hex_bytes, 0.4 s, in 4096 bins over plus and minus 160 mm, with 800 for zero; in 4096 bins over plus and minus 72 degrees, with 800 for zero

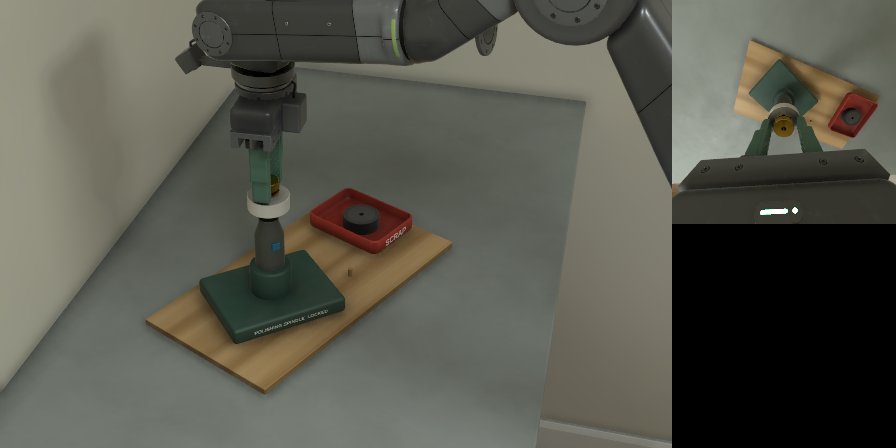R -78 642 1044, 0 100 0, 23 0 97, 37. Camera 828, 0 56 83, 100 0 0

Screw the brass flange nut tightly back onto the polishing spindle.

8037FE80D8017FE3479EB
